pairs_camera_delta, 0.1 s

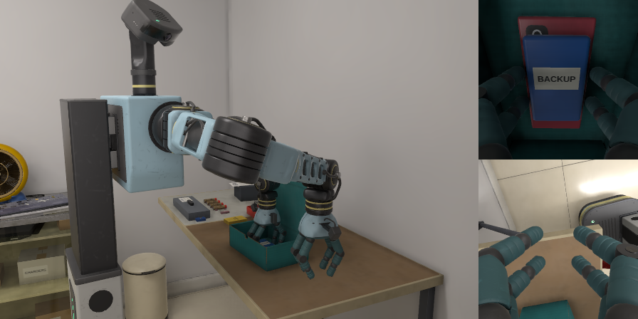R 178 247 900, 1 98 18, -97 5 -24, 30, tips 19 -23 131, 19 23 131, -19 23 131, -19 -23 131. L 93 289 1330, 1 98 17, 87 -9 48, 65, tips 19 40 131, 19 -41 131, -19 -41 131, -19 39 131. Base. Camera 541, -1 -98 -17

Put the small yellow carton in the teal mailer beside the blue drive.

R: position x=+0 y=+0 z=+0 rotation rx=+0.0 ry=+0.0 rz=-0.1 grip=-1 thumb thumb_x=+0 thumb_y=+1 thumb_z=+0 index index_x=+0 index_y=+0 index_z=+0 middle middle_x=+0 middle_y=+0 middle_z=+0 ring ring_x=+0 ring_y=+0 ring_z=+0 | L: position x=+0 y=-1 z=+0 grip=+2 thumb thumb_x=+0 thumb_y=+2 thumb_z=+0 index index_x=+0 index_y=+0 index_z=+0 middle middle_x=+0 middle_y=+0 middle_z=+0 ring ring_x=+0 ring_y=+2 ring_z=+0
